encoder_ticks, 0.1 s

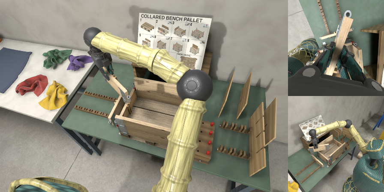R joints 130 20 70 84 -53 -91 18, 747 16 400, 1 0 -100, 63 -78 0, 18. Torso joints 460. Base. Camera 87 -256 1062, 60 9 -79, 1 -99 -11
3530,2279,2845,3001,1446,1016,2252,18,460,0,0,2048

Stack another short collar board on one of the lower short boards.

3560,2280,2800,3004,1473,1032,2461,0,459,0,0,2048
